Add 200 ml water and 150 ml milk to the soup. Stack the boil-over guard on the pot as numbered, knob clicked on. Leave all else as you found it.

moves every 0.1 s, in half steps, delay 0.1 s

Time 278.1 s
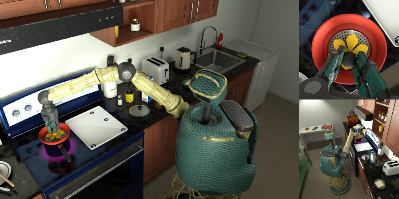C534 R349762549500600500596500471030e463673572

R500504500
hold
hold
R500500500
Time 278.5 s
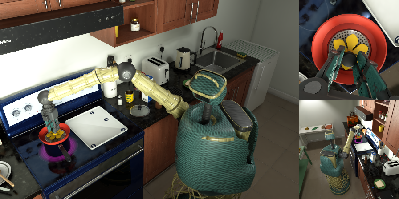C534 R349762549500600500596500471030e463673572

hold
hold
hold
R500500500500500500529
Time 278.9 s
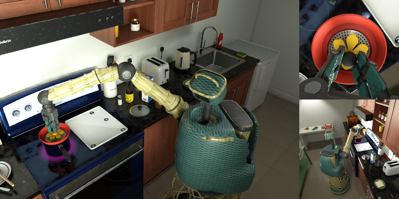C534 R349762549500600500596500471030e463673572

hold
hold
hold
hold
